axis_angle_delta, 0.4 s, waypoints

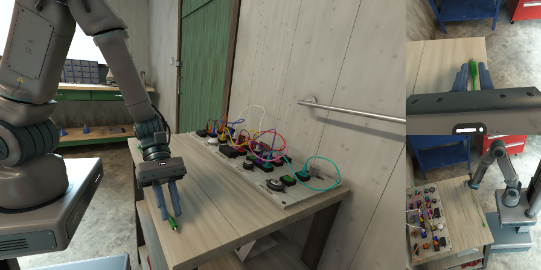R 414 -192 26, 20 -75 -63, -96 -27 1, 18. Base. Camera 386 -521 318, 24 92 -31, 97 -23 7

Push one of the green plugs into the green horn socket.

position: 0.1 -0.3 -1.2; rotation: 0.05 -0.67 0.74 0.1
base: 0.0 0.0 0.0
